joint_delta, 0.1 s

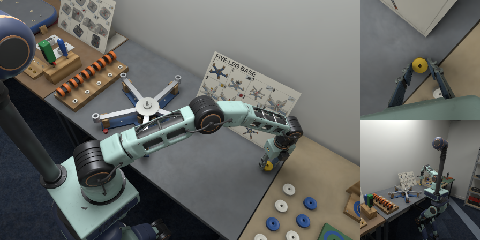R joints 21 70 -18 50 19 62 -98, 624 -317 23, 1 0 -100, 88 -47 1, 46. Torso joints 331. Base. Camera -66 -431 1091, 43 41 -80, 73 -68 4

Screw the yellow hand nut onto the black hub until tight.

R494469502526493504488491 B500500500
